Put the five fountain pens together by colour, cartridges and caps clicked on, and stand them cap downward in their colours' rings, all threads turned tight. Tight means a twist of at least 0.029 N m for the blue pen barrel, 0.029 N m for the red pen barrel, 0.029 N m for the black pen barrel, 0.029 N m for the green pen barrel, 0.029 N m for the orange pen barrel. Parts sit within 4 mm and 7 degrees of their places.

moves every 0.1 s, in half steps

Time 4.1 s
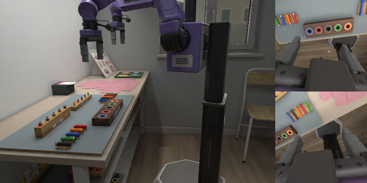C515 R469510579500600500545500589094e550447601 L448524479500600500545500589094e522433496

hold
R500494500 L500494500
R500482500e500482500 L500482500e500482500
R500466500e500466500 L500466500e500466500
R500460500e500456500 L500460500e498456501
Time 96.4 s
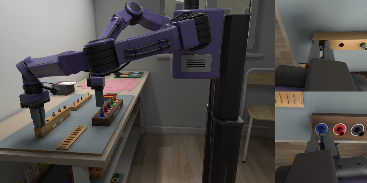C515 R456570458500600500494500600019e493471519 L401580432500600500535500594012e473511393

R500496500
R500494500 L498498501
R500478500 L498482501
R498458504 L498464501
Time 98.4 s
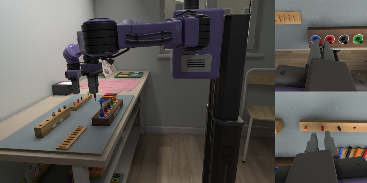C515 R414574517501600500494500600019e487489545 L451558467499600500535500594012e475499385

R493546507 L575530551e489512531
L542538527
L518534510
hold
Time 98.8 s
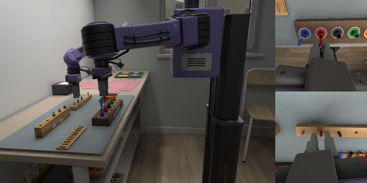C515 R413578517500600500494500600019e487493543 L459564472500600500535500594012e473501389

hold
hold
R500500500
hold
hold
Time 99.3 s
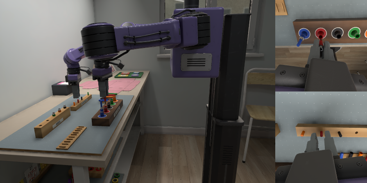C515 R413578517500600500494500600019e487493543 L459564472500600500535500594012e473502389

hold
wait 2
R500512500 L502510499
R500526500 L501520497
R500536500 L501536497
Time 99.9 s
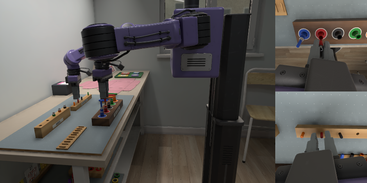C515 R413580517500600500494500600019e487494543 L459566471500600500535500594012e473502389

R500536500 L499544498
R500524500 L500548500e503530501
L503546501e503530501
L503542501e503528501
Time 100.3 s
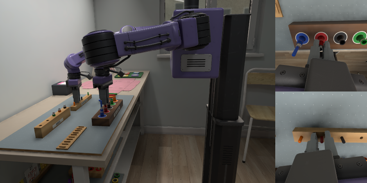C515 R413585517500600500494500600019e487497542 L459574471500600500535500594012e474506389

L500534500e503520501
L500522500
hold
hold
